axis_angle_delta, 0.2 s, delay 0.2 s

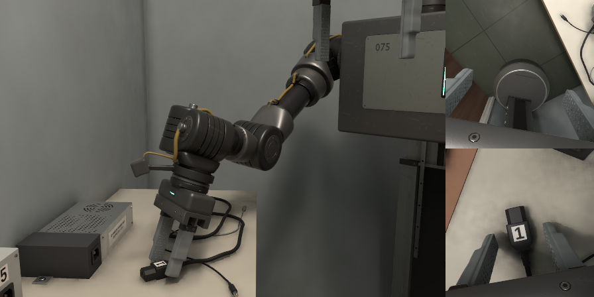R 705 -92 24, 36 -6 -93, -17 -99 0, 56. L 552 145 344, 0 0 -100, 0 -100 0, 110. Camera 1051 458 318, -64 -75 -17, -76 65 -1

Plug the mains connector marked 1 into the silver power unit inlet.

right position: 0.1 -0.1 -0.8; rotation: 0.45 -0.40 -0.80 0.1
left position: 0.0 0.0 0.0
